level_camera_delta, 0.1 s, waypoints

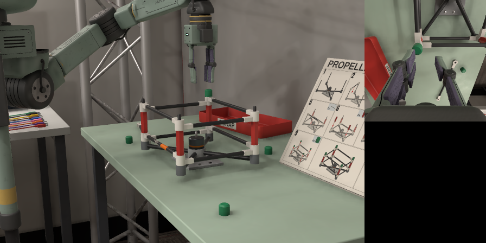R 51 180 1470, -1 100 0, -92 -1 -39, 36. Base. Camera 389, -1 21 98, 100 3 0

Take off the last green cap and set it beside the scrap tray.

R519509495500499499501 B500500500
